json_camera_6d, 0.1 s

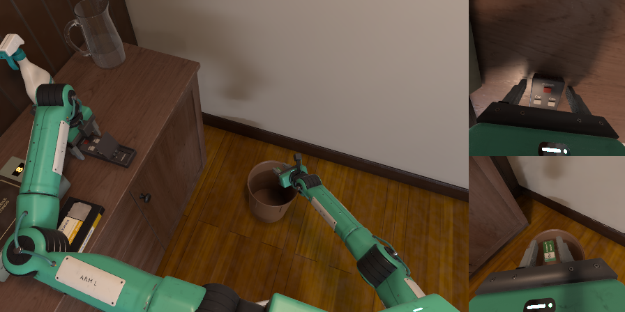R 190 51 1372, -38 -26 89, 88 -40 26, 39. L -443 -37 1002, 1 52 85, 33 -81 49, 82. Camera 1639, 1 -52 -85
{"right": {"position": [0.190, 0.051, 1.372], "rotation": [-0.281, -0.880, -0.384, 0.881, -0.395, 0.261], "gripper": 0.039}, "left": {"position": [-0.443, -0.037, 1.002], "rotation": [-0.944, -0.278, 0.180, 0.331, -0.806, 0.490], "gripper": 0.082}}

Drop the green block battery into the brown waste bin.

{"right": {"position": [0.190, 0.050, 1.372], "rotation": [-0.280, -0.879, -0.385, 0.881, -0.395, 0.261], "gripper": 0.055}, "left": {"position": [-0.443, -0.037, 1.002], "rotation": [-0.944, -0.279, 0.179, 0.331, -0.806, 0.490], "gripper": 0.090}}
